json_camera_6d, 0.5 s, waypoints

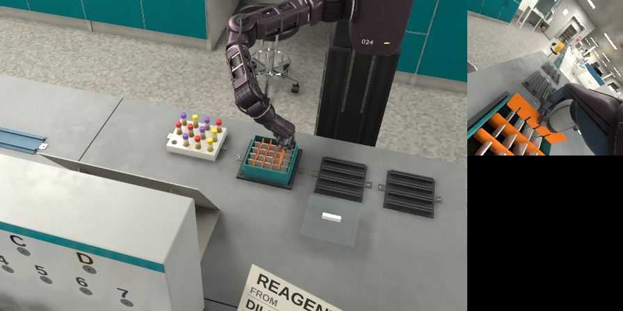R 150 -29 1514, 7 76 65, 96 12 -24, 0, tips 12 34 104, 19 45 105, 5 45 105, -8 36 47, -18 35 43. Base. Camera 1158, -1 -70 -72
{"arm": {"position": [0.150, -0.029, 1.514], "rotation": [0.263, -0.639, 0.723, 0.962, 0.119, -0.244], "gripper": 0.000, "thumb": [0.012, 0.034, 0.104], "index": [0.019, 0.045, 0.105], "middle": [0.005, 0.045, 0.105], "ring": [-0.008, 0.036, 0.047], "little": [-0.018, 0.035, 0.043]}, "base": [0.000, 0.000, 0.000]}

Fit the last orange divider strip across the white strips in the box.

{"arm": {"position": [0.150, -0.009, 1.532], "rotation": [0.256, -0.676, 0.691, 0.963, 0.114, -0.245], "gripper": 0.000, "thumb": [0.013, 0.044, 0.101], "index": [0.019, 0.040, 0.104], "middle": [0.005, 0.039, 0.102], "ring": [-0.008, 0.035, 0.047], "little": [-0.018, 0.035, 0.043]}, "base": [0.000, 0.000, 0.000]}
